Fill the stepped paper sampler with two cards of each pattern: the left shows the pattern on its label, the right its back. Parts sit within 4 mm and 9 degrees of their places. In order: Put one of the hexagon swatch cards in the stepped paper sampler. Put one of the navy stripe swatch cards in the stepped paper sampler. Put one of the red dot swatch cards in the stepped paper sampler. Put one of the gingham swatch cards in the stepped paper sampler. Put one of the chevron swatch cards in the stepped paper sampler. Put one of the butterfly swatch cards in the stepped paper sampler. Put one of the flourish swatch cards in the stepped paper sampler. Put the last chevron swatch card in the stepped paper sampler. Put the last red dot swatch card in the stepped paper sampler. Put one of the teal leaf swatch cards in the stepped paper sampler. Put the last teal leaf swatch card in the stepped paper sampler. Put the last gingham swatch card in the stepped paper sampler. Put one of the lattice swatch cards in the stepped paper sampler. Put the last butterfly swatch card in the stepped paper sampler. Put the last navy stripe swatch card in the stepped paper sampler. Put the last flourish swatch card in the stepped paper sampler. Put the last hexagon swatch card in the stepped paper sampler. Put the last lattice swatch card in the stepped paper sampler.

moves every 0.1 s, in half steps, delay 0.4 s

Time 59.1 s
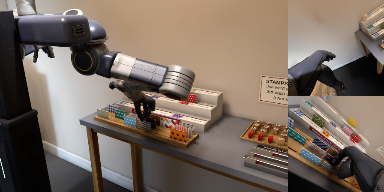C519 R494631536503600505560494580014t515532624i523561626m506561625r490540566l478539559e522566449 L366572606500600500452500412096t515512623i521394624m504394625r487393622l472396602e421526565

R497528500
R497518500
R499508498
R499502498
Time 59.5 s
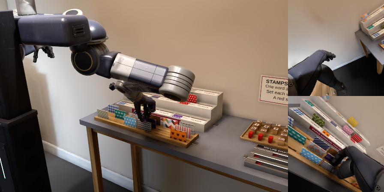C519 R494633536503600505560494580014t515532624i523561626m506561625r490540566l478539559e522567449 L366572606500600500452500412096t515512623i521394624m504394625r487393622l472396602e421526565

hold
Rt500505500i500495500m500496500
Ri500494500m500495500
Rt500505500i500494500m500495500
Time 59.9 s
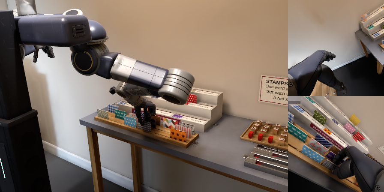C519 R494637536503600505560494580014t515532624i523561626m506561625r490540566l478539559e521569450 L366572606500600500452500412096t515512623i521394624m504394625r487393622l472396602e421526565

Rt500505500i500493500m500495500
Rt500505500m500495500
Rt500505500i500496499m500496500
Rt501504498i499496498m500499499r500500499
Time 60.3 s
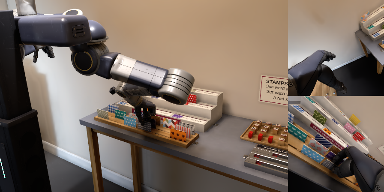C519 R494637536503600505560494580005t515536625i523556626m506557625r490540566l478539559e521569450 L366572606500600500452500412096t515512623i521394624m504394625r487393622l472396602e421526565

Rt501505497r500501498l501500498
R499496498t501505498r500500497
R499480498498500501500r500500497l501500497
R501458502494500502500r500500497l500501498
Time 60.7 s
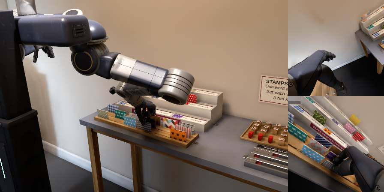C519 R494636536503600505560494580000t515538625i524553626m507553626r490540566l478539559e521569450 L366572606500600500452500412096t515512623i521394624m504394625r487393622l472396602e421526565

R511436515486500505500e526442536
R520422530483500507500e528422556
R530430552495500496500e523444552
R541448567511500485500e512478543
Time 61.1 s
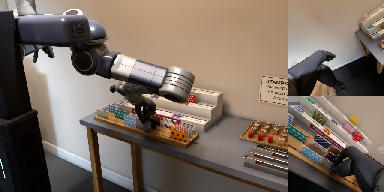C519 R494634536503600504560495580000t515539625i524552626m507554625r490540563l479539556e522568450 L366572606500600500452500412096t515512623i521394624m504394625r487393622l472396602e421526565

R551472574515500479500e509498543
R555490579511500482500m499497498r500501499l500500499e508508549
R556504580507500485500e506512555
R555512579503500488500e504506559
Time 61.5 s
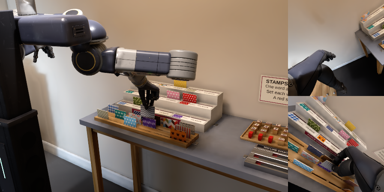C519 R500619545504600498560499580000t515539625i524552626m507554625r490540561l478540556e527555459 L366572606500600500452500412096t515512623i521394624m504394625r487393622l472396602e421526564

R548520569503500490500m500499499l501500500
R537524555501500492500
R525526534500500493500
R514522519501500494500
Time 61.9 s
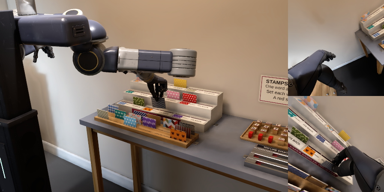C519 R511617560515599505559487579000t515539625i524552626m506554625r490541561l478540555e528555470 L366572606500600500452500412096t515512623i521394624m504394625r487393622l472396602e421526565

R505512506
R498504501
hold
hold
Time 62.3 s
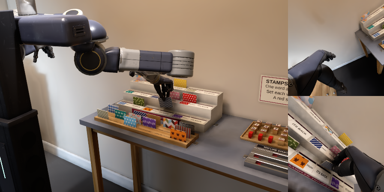C519 R521623573521598505558483579000t515539625i524552626m506554625r490541561l479540555e528558479 L366572606500600500452500412096t515512623i521394624m504394625r487393622l472396602e421525564

R499502498500510503500
R500506500499518506500e496506522
R497510500498512504500
R496512498
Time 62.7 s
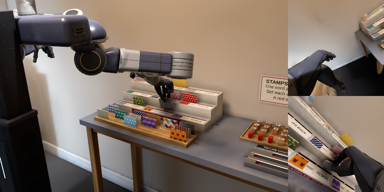C519 R521624574522597506558482579000t515539625i524552626m506554625r490541561l479540555e528560480 L366572606500600500452500412096t515512623i521394624m504394625r487393622l472396602e421525565

R495510494
R494508492
R493508498501500502500
R495508504504500505500
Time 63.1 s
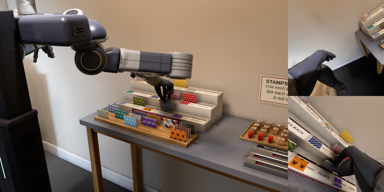C519 R521626574519598503565485574000t515539625i524552626m506554625r490541561l479540555e527561483 L366572606500600500452500412096t515512623i521394624m504394625r487393622l472396602e421525565

R500506503506500508500
R506506498510500510500
R508508494511498512500
R509510491508498511500
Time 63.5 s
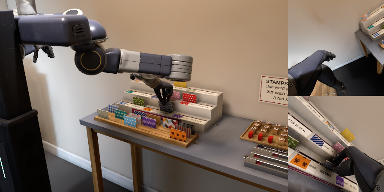C519 R520628573518598504565485574000t515539625i524552626m506554625r490541561l479540555e527563482 L366571606500600500452500412096t515512623i521394624m504394625r487393622l472396602e421525565

R504506495505500506500
hold
hold
hold
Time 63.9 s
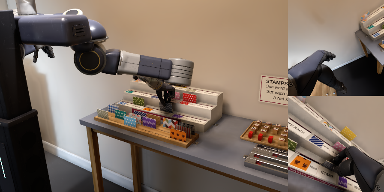C519 R521630573510599510566486574000t515539625i524552626m506554625r490541561l479540555e527565477 L366572606500600500452500412096t515512623i521394624m504394625r487393622l472396602e421525565

hold
hold
R498498497t500503499i500499500m500499500
Rt499500500i500499500m500499500
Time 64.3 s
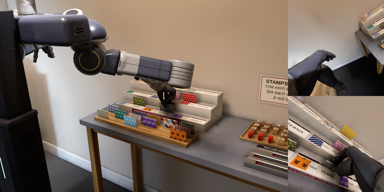C519 R522631573508599511566486574000t515539625i524552626m506554625r490541561l479540555e527566475 L366572606500600500452500412096t515512623i521394624m504394625r487393622l472396602e421525565

R498496497t500498500i500501500m500502500
R495492496t500497500i500503500m500503500
R495476496t500496500i500504500m500504500e506480501
R492462493500498500500t500495500i501510501m500505500r500500501l500500501e508468497
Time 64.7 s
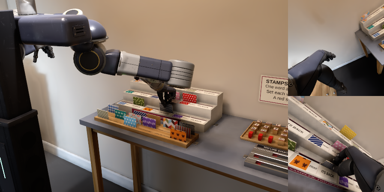C519 R522631573508599511566486574000t515539625i524553626m506555625r490541561l479540555e527566475 L366572606500600500452500412096t515512623i521394624m504394625r487393622l472396602e421525565

R480462475498496501500i500506499r500500502l500500502
R465472456497496502500m500502500
R455486439495496504500i499500499r500500502l500500502
R448500429495494504500r500500502l500500502e495494456
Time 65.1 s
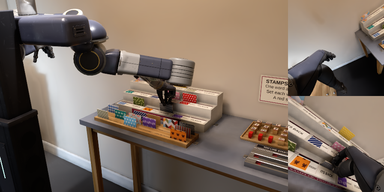C519 R521629573509599511566486574006t514536625i524556626m506558625r490541561l479540555e527565475 L366572606500600500452500412096t515512623i521394624m504394625r487393622l472396602e421525565

R444510427496494501500r500500502e495496456
R447514430496496501500i500499500r500500502
R452518438495496504500l500499501
R461522449495496504500r500499501
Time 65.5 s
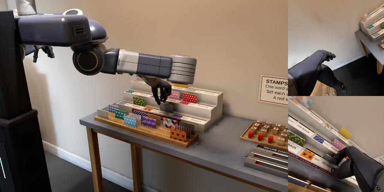C519 R513623562506599509564489576014t514533625i524561625m506561625r490541563l478540557e527561468 L366572606500600500452500412096t515512623i521394624m504394625r487393622l472396602e421525565

R472524466497496502500r500499501l501499501
R482524479498496501500
R492514489
hold
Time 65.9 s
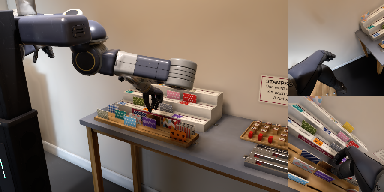C519 R503627547505600507561492579014t515532625i524561625m506561625r490541565l478540559e526562458 L366571606500600500452500412096t515512623i521394624m504394625r487393622l472396602e421526565

R497500500
hold
R497502500e504492509
R497514500e501502509
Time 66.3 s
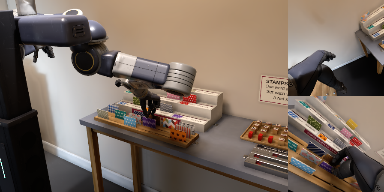C519 R500631543504600506560493580013t515532625i524561625m506561625r490540566l479539560e524565454 L366572606500600500452500412096t515512623i521394624m504394625r487393622l472396602e421526564

R497526500499500498500
R497528500
R497520500
R499510498
hold
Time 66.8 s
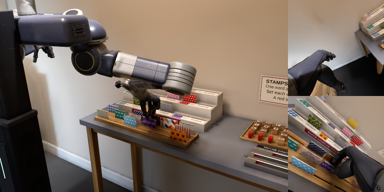C519 R500633544504600505560493580013t515532625i524561625m506561625r490540566l479539560e524565455 L366572606500600500452500412096t515512623i521394624m504394625r487393622l472396602e421526565

hold
Rt500505500i500496500m500496500
Rt500506500i500495500
Ri500495500m500495500
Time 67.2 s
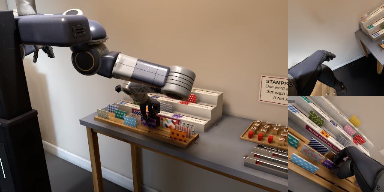C519 R500637544504600505560493580013t515532625i524561625m506561625r490540566l479539560e523568455 L366572606500600500452500412096t515512623i521394624m504394625r487393622l472396602e421526565

Rt500505500i500495500m500495500
Rt500505500i500495500m500495500
Rt500505500i500495500m500495500
Rt501505498i499498499m500499499
Rt501506497r500500497l500500498
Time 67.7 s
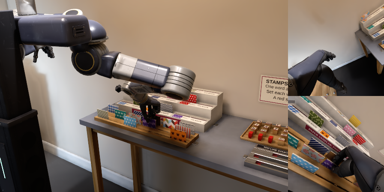C519 R500637544504600505560493580004t515538625i524556625m506557625r490540566l479539560e523568455 L366572606500600500452500412096t515512623i521394624m504394625r487393622l472396602e421526565

R497496500
R497480500t501505498r500500497l500500497
R500460500i500497499m500498499r500501498
R511438505499500498500
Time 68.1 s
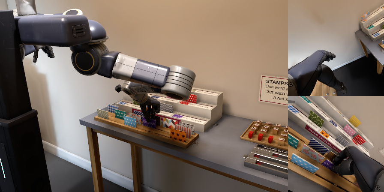C519 R500637544504600505560493580000t515539626i524553626m506553626r490540566l479539560e524568455 L366572606500600500452500412096t515512623i521394624m504394625r487393622l472396602e421526565

R524424510499500496500r500501498l500501499e512442506
R547430520500500493500e511440505
R567448528500502490500e508448507
R582470534502502489500e506460508
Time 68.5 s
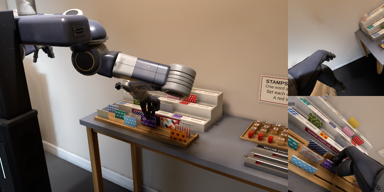C519 R500633544504600505560493580000t515540624i524554626m506555625r490540563l479539557e524566455 L366572606500600500452500412096t515512623i521394624m504394625r487393622l472396602e421526565

R588488535502500489500
R588502535501500492500
R584512533501502492500
R572518527502502489500e504512522
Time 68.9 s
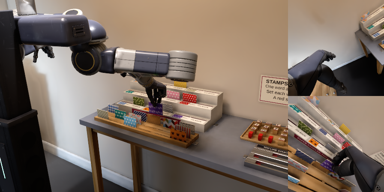C519 R510618548509599505560491580000t515540624i524554626m507555625r490541561l478540556e526554456 L366571606500600500452500412096t515512623i521394624m504394625r487393622l472396602e421525565

R558524522500500490500e504512519
R538524515501500494500e502518516
R519520509501500494500e501518512
R507512502
